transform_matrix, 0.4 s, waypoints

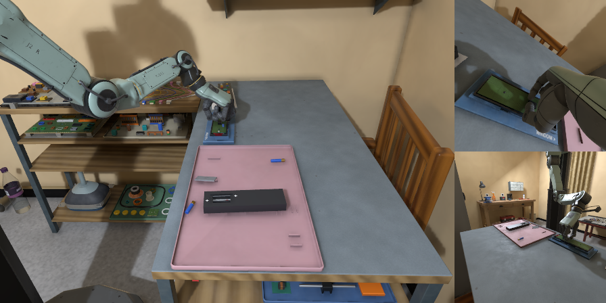R 625 396 834, 1 5 -100, 93 -36 -1, 1, tips 22 41 129, 26 68 132, 8 54 76, -14 52 67. Camera 433 -659 1359, 17 84 -52, 98 -22 -3
matrix: 0.360 0.933 0.012 0.625 0.931 -0.360 0.054 0.396 0.055 -0.008 -0.998 0.834; gripper: 0.001; thumb: 0.022 0.041 0.129; index: 0.026 0.068 0.132; middle: 0.008 0.054 0.076; ring: -0.014 0.052 0.067

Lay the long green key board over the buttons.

matrix: 0.359 0.933 0.013 0.625 0.932 -0.360 0.053 0.396 0.054 -0.007 -0.999 0.834; gripper: 0.003; thumb: 0.022 0.040 0.129; index: 0.025 0.070 0.132
